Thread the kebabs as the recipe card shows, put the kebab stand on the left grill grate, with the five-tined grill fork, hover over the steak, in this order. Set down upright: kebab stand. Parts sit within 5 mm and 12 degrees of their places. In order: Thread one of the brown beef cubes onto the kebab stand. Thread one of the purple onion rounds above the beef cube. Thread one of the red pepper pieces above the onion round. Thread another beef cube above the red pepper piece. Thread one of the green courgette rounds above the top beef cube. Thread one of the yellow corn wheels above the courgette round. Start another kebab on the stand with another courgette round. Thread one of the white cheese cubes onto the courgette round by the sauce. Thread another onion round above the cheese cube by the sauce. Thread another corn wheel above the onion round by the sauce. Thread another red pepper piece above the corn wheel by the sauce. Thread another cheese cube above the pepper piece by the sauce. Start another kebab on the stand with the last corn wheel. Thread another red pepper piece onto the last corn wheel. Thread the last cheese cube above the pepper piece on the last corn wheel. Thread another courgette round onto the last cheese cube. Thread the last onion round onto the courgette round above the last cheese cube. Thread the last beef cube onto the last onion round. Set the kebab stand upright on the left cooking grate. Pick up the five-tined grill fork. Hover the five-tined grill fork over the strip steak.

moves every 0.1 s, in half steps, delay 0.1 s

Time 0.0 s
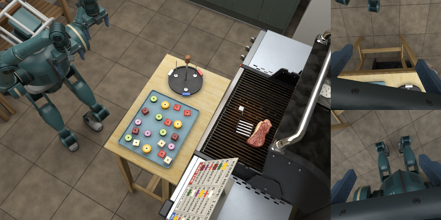C561 R393781465501600501429501429110e327763456 L413795530499600500570501571110e396770597

hold
R500496500 L500496500
R500484500e500484500 L500484500e500484500
R500470500e499466499 L500470500e500468500
R500458500e500458500 L500458500e500458500
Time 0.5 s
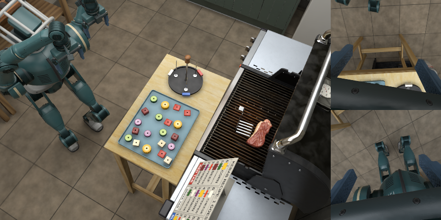C561 R393778466501600501429501429110e327759456 L413791530499600500570501571110e396767597

R500448500e503456514 L500448500e499456496
R500450500e502456518 L500450500e499456496
R500456500e500458506 L500458500e500458500
R500460500e500458500 L500460500e500460500
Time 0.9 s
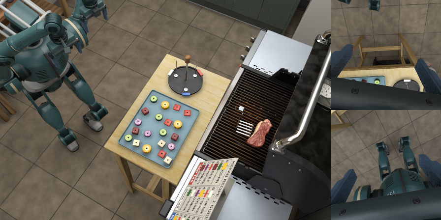C561 R393767466501600500429501429110e327750458 L413780530499600500570501571110e396757596

R500460500e499458501 L500460500e500460500
R500460500e500460497 L500460500e500460500
R500460500e501460499 L500460500e500460500
R500462500e501460496 L500462500e501460501
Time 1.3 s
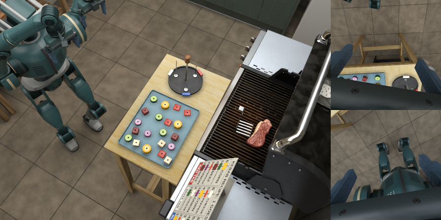C561 R393758465501600500429501429110e327741458 L413771530499600500570501571110e396748596

R501470501e497462483 L500470500e501462504
R500486500e497474483 L500484500e501476504
hold
hold
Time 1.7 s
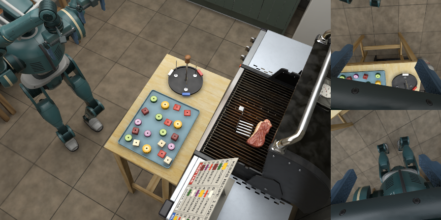C561 R393754465501600501429501429110e327735455 L413767530499600500570501571110e396743597

hold
hold
hold
B504500502
B515502507
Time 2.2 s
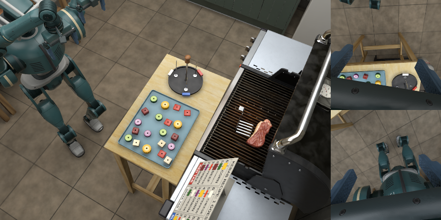C561 R393754465501600500430501429110e327735455 L413767530499600500570501571110e396743596

B528504513
B540505519
R507502496 B549506523
B556507526
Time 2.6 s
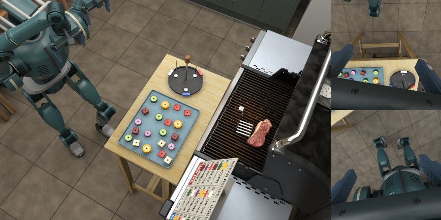C561 R407754460501600500433501426110e344735446 L424767526499600500567501574110e405743590

B560508528
B561509529
B559509528
B552507525
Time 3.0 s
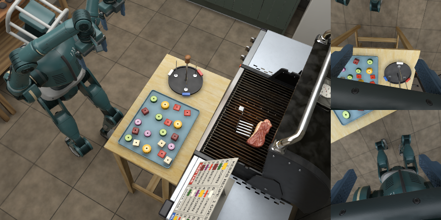C561 R437754451501600501440501420110e372735432 L448767518499600500560501580110e421743581

B545506522
B534504517
B522503510
B510501504
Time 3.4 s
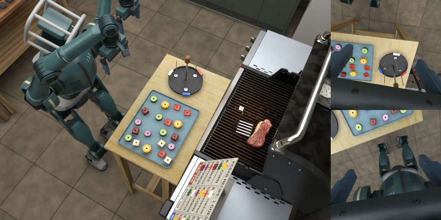C561 R453754447501600501444501417110e390735425 L460767515499600500555501583110e431743577

hold
hold
hold
hold
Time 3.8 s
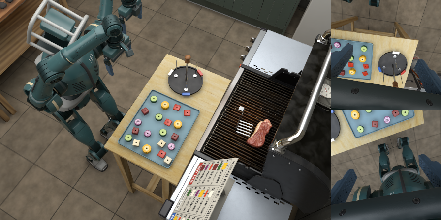C561 R453754447501600501445501417110e390735425 L460767515499600500555501583110e431743577

hold
hold
hold
hold
L504500504497496500500
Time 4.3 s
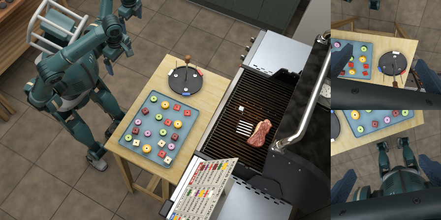C561 R453754447501600501445501417110e390735425 L460767515499600500555501583110e431743576

L510498510492490500500
L516498518486482500500
L525498526480476503500
L532500533475470506500
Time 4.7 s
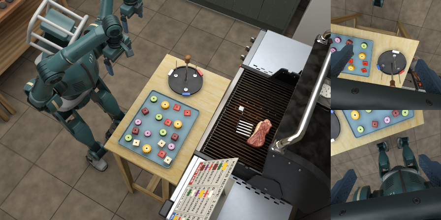C561 R453754447501600501445501417110e390735425 L464767518498599489544510589110e431747582

L538504539470464508500
L543508542468460511500
L549516541465458516500
L555524539462456522500
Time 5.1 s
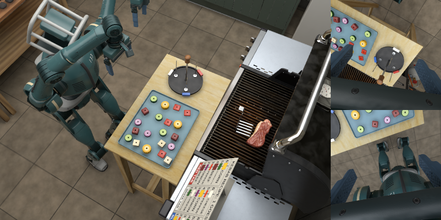C561 R453754447501600501445501417110e390735425 L473769527496593465514536592110e435761592

L560532533462456528500
L564540523462458533500e542594532
L567546506465462536500e557596519
L566550486468466542500e564594506
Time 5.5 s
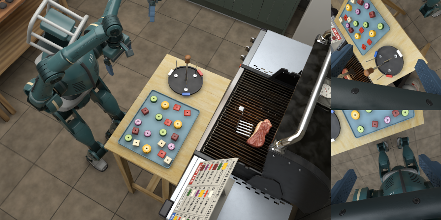C561 R453754447501600501445501417110e390735425 L485776531491580441479557580110e444781599

L564554465474472547500e569588492
L561552445480478547500e579578476
L555548425488482547500e581566462
L545542407494486547500e582554449
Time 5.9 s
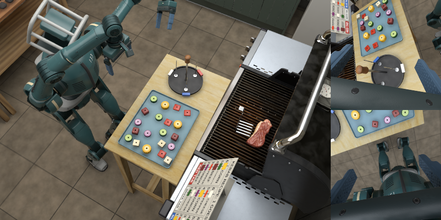C561 R453754447501600501445501417110e390735425 L500789519477561424440552561110e461799594

Re499498499 L532534395501490542500e578536442
L522526388506494537500e574518435
Re501504501 L512518378512496534500e571506426
L502518383515496528500e562496429
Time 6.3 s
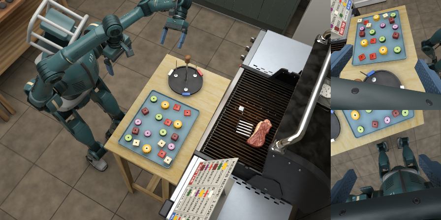C561 R453754447501600501445501417110e390735424 L505796494463556426425529560110e478804578

Re501504501 L492512393517494522500e550486431
L487508404520494517500e540478436
L484506413520494511500e533472440
L483504425517494508500e524472449
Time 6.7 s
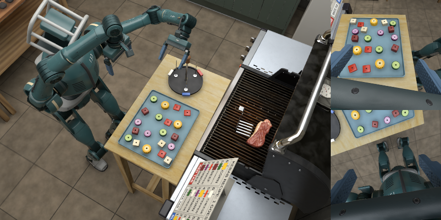C561 R453754447501600501445501417110e390735424 L502798472458562434420509560110e487799563

L485504438516494507500e519474454
L488504455513496504500e513478463
L491502466510496501500e508484474
L494500477506498500500e504488484
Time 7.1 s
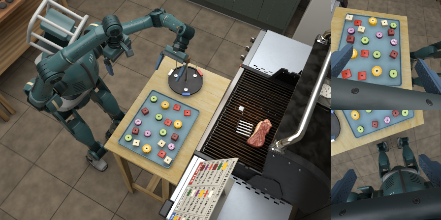C561 R453754447501600501445501417110e390735425 L499799462458567439418501558110e490795555

hold
hold
hold
L500502500
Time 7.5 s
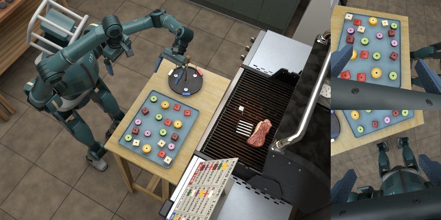C561 R453754447501600501445501417110e390735425 L498799460458568440418500557110e490794554

hold
hold
hold
R486510483499500499500 L491514497501500499460
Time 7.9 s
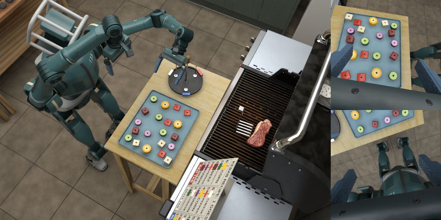C561 R453754447501600501445501417110e390735425 L498799460458568440418500557110e491794554

R472520465497500497500 L486528495503502500460
R462522453499500496500 L477540489504504499460
R459524450497500494500e437490445 L471552486503506497460
R457528447497500494500e432494446 L467568485506510497460
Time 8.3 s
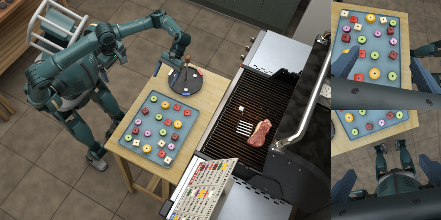C561 R445760437505600498445501417110e379732413 L493810457457571444420500560076e491797555

R454530444497500494500e434500445 L461576482507512496463
R451532439496500496500 L459580480507514496500
R449532437496500496500e443520429 L460580481507516496500
R448534436497500494500 L459582482507516493500
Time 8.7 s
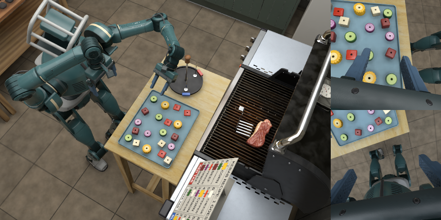C561 R434767424509600496445501417110e364734400 L484827454454575452427499569043e492802552

R448536433497500494500e442536428 L457582481508516491500
R445536430494500494500e441544429 L457582481508518491500
R445536430494500494500 L460578484507518493500
R443536432494500494500e441554440 L466570487506514494500
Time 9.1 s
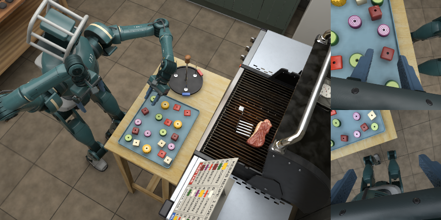C561 R423774410513599493445501417110e350744384 L475843450453580462436499577043e493807546

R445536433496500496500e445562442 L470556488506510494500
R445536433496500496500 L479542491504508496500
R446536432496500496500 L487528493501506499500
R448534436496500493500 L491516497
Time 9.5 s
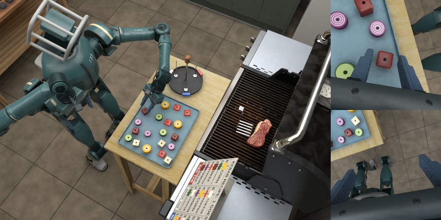C561 R409783393518598489445501417110e337758373 L470853448453582467442499581043e494810542

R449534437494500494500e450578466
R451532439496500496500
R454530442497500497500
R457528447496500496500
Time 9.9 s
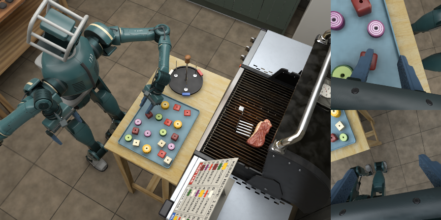C561 R398790380522597486445500416110e326775367 L470853448453582467442499581043e494810542

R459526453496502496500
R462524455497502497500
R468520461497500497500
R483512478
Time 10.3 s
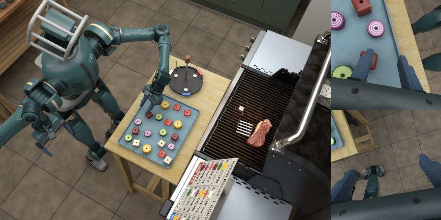C561 R390795371525596484445500417110e319788366 L470853448453582467442499581043e494810542

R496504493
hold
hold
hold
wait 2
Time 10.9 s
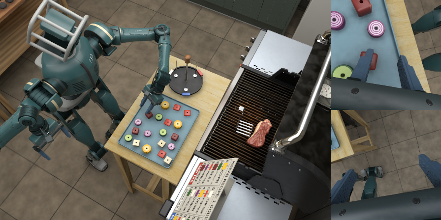C561 R390795371525596484445500417110e318789366 L470853448453582467442499581043e494810542

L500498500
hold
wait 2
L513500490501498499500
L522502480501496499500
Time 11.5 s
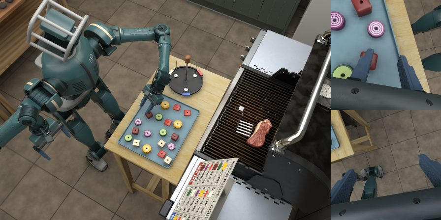C561 R390795371525596484445500417110e318789366 L471853447454582467441499581043e494810541

L525502477500496500500e504492479
L522500480500496500500
L515500487
hold
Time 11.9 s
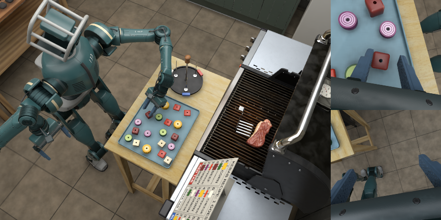C561 R390795371525596484445500417110e318789366 L475853443455583466439499579043e494809537

hold
hold
L500508500
L500516500
L500522500
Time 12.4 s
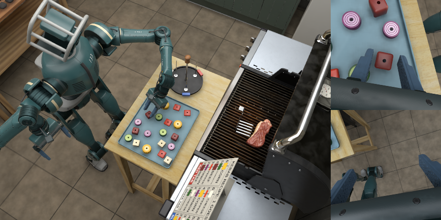C561 R390795371525596484445500417110e318789366 L475855443455583466439499579043e494810537

L500524500
L500520500
L500512500
L500506500
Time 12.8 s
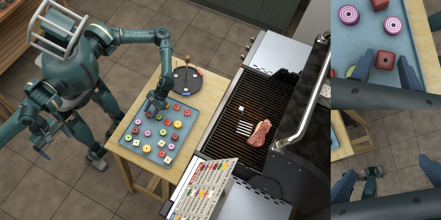C561 R390795371525596484445500417110e318789366 L475859443455583466439499579043e494812537

hold
hold
hold
L500500500499500499495
hold
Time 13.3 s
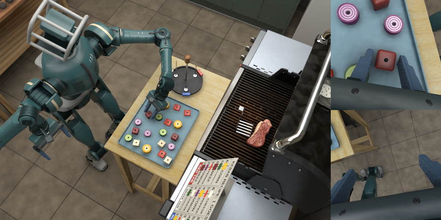C561 R390795371525596484445500417110e318789366 L475860443455583466439499579043e494812537

hold
L500500500500500500495
hold
L500500500500500500495
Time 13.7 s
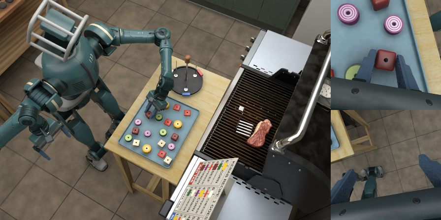C561 R390795371525596484445500417110e318789366 L475860443455583466439500579033e494812538

hold
L500500500500500500495
hold
L500500500500500500495
L500494500500500500504
L500486500
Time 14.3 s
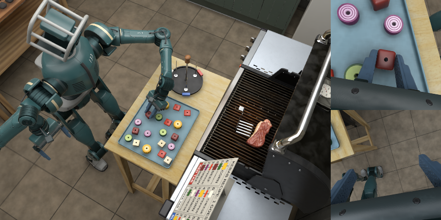C561 R390795371525596484445500417110e318789366 L475860443455583466439500579030e494812538

L503472500
L507454504500498500500
L524444512501496501500
L549444524501496501500
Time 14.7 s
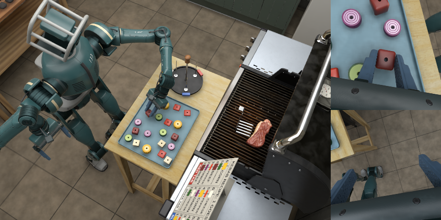C561 R390795371525596484445500417110e318789366 L477852444456583465438500579030e494808539

L567444534500494500500
L574444538500492500500
L579442542500490500500
L579446545500488500500
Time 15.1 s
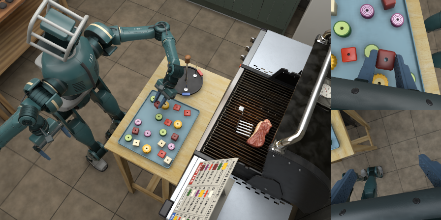C561 R390795371525596484445500417110e318789366 L494838452458583463433499574030e494804544

L580450546500488500500
L579452548500488500500e496474513
L579452551500488500500
L580454552500486500500
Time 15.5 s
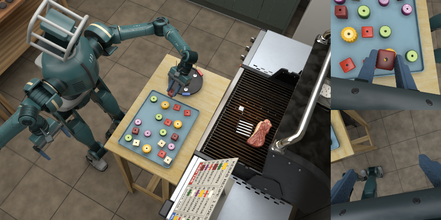C561 R390795371525596484445500417110e319790366 L512826463461582459426499568030e493799547

L577460555500486500500
L576464559501486499500
L575468566501486499500
L571472571501486499500
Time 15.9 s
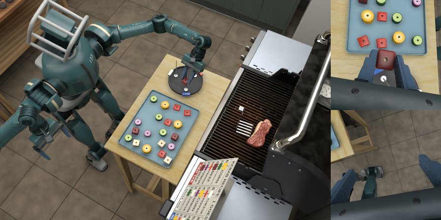C561 R390795371525595484445500417110e319789366 L527819474465582455420499560030e493795547

L567478578500486500500
L558488584500486500500
L546498591501484499500
L532506597501486499500
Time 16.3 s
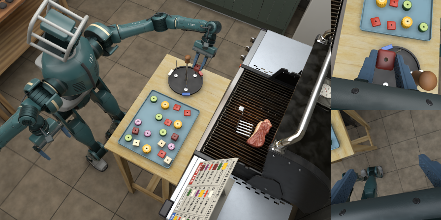C561 R390795371525596484445500417110e319789366 L541815491470582451414499551030e492792548

L516512596500488500500
L503516583500490500500
L497516564501492499500
L495512545
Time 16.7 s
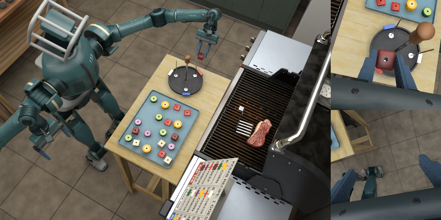C561 R390795371525596484445500417110e319789366 L545817511475582449410500543030e488795559

L495506526500498500500e493498521
hold
L499500501
hold
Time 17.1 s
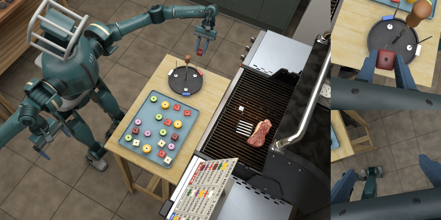C561 R390795371525596484445500417110e318789366 L544818515476582449409500542030e487795562

hold
L494500486
L487500471
L485500466
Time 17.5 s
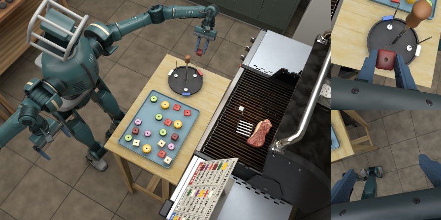C561 R390795371525596484445500417110e318789366 L543819513476583449409500542030e487795563

L488502472
L493508482
L497516492
L499522499
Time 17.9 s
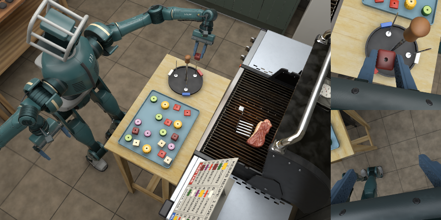C561 R390795371525596484445500417110e318789366 L541821508476583449409500542030e487797564

L499526499
L500536500
L501548501
L500564500
